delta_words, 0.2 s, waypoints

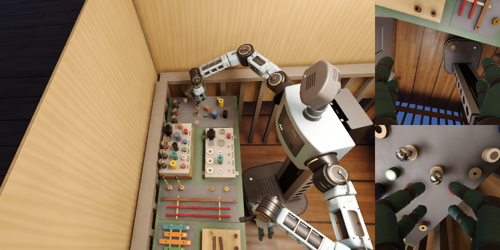R -78 1264 964, 1 100 -1, -57 1 82, 31, tips 19 -24 131, 19 23 131, -19 23 131, -19 -24 131. L 167 1057 168, 0 100 0, -19 0 98, 112, tips 19 66 131, 19 -66 131, -19 -66 131, -19 66 131. Base. Camera 2176, -10 85 51, 99 12 0

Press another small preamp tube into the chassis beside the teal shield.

R left 1 down 7 near 1 tipaway 0t500500500i500500500m500500500r500500500 L right 0 tipaway 0 B500500500
